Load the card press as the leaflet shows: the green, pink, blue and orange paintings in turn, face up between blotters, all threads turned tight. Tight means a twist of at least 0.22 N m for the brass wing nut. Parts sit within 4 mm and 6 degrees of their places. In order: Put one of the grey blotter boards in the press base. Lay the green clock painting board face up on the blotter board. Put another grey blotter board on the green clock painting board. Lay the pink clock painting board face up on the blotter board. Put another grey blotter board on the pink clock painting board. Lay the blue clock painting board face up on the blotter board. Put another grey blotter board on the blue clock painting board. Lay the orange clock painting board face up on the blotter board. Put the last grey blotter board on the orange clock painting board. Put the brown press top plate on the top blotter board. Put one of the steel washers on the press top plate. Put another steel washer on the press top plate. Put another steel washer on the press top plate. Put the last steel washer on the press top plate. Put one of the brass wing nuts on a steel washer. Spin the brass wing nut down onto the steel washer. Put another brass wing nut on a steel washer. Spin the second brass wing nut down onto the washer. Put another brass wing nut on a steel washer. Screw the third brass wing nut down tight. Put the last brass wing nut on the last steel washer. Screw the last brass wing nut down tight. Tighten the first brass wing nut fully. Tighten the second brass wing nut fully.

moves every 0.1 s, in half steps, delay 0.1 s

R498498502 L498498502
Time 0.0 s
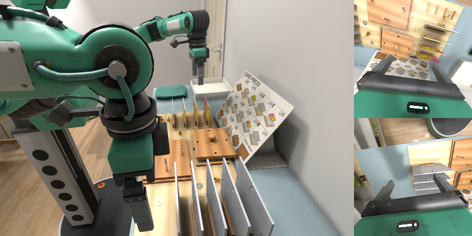C531 R482566300500600499490501600110e391501280 L517568437500600500490500599110e472524518

R498494502 L498494502
R498482502e504486498 L498484502e500486496
R496468502e504470498 L496468502e502472498
R496454502e504458498 L496454504e502458498
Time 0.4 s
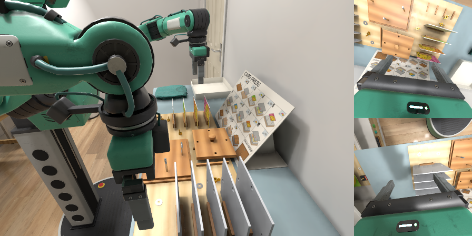C531 R482563299500600499490501600110e391498280 L517564437500600500490500599110e472521518

R496444504e504454500 L496446504e500454496
R498442502e504454500 L498444502e501452494
R498446502e506456501 L498448502e501454494
R498454502e506460499 L498452502e500458496
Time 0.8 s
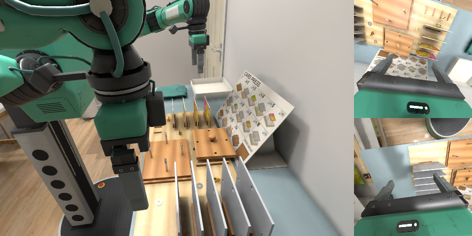C531 R481553300500600499490501599110e390491280 L517555438500600501490499599110e472513518

R498458502e506460499 L498456502e502460496
R498456502e506458499 L498456502e502460496
R496456502e506458499 L498456502e502458496
R496454502e504456498 L498454502e500456496
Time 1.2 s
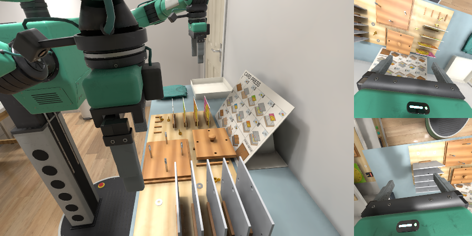C531 R482544299500600499490501599110e390482280 L517545438500600501490500599110e472504518

R496454502e506456499 L496456502e500456496
R498462502e506458499 L496464502e502462498
R498476504e508472499 L498476502e502474498
hold
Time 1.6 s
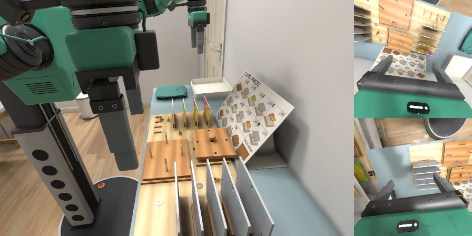C531 R482535299500600499490501600110e390472280 L517537437500600500490500599110e472495518

hold
hold
hold
L496498504
R496496502 B497500499
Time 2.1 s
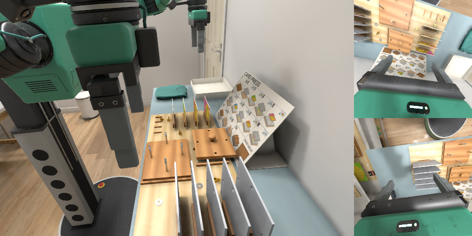C531 R482535300500600499490501600110e391471280 L517537437500600500490500599110e472493518

B486498494
B471496487
B460495482
B458495481
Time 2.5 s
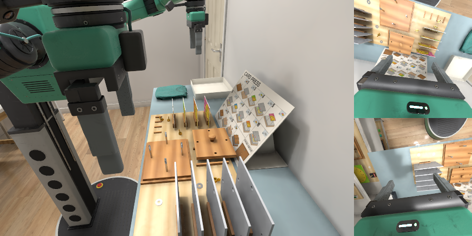C531 R475536297499600499492501600110e382471278 L513538434499600500492500600110e468493515

B465496484
L507502507 B480498491
hold
hold
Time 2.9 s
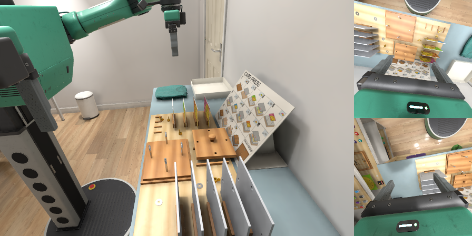C531 R451534288501600500496500600110e362471275 L495536423501600501496499600110e458493508

hold
hold
hold
hold
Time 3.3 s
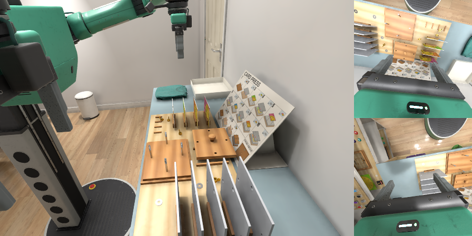C531 R455536289500600499496501600110e362471275 L499538425500600500496500600110e458493508

hold
hold
hold
hold
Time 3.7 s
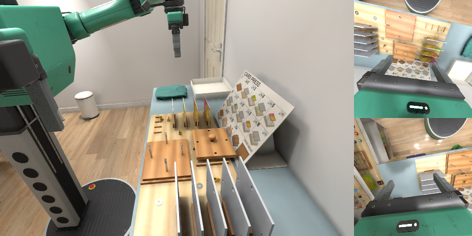C531 R454535289500600499496501600110e362471275 L497537424500600500496500600110e458493508

hold
R494500499500498498500
R497510494502494498500
R499522488504488500500e504536482
